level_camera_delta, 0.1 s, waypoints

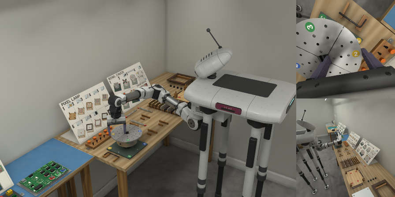R -215 1085 1702, 0 100 1, -98 0 -18, 83. Base. Camera 2063, -1 45 89, 100 2 0

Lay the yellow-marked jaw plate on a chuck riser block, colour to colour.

R500502500500500500513 B500500500
